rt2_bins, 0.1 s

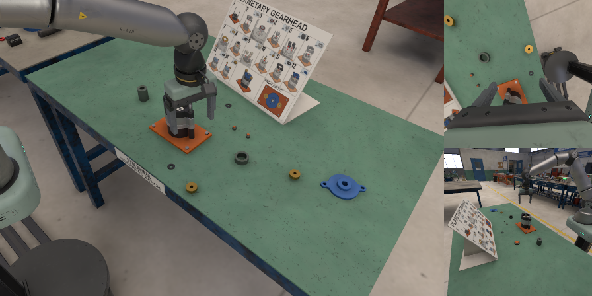R 519 -229 991, 0 0 -100, -100 1 0, 92. Base. Camera 220 -761 1509, 42 57 -71, 82 -57 3

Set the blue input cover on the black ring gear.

0 128 128 128 128 128 128 42 128 127 116
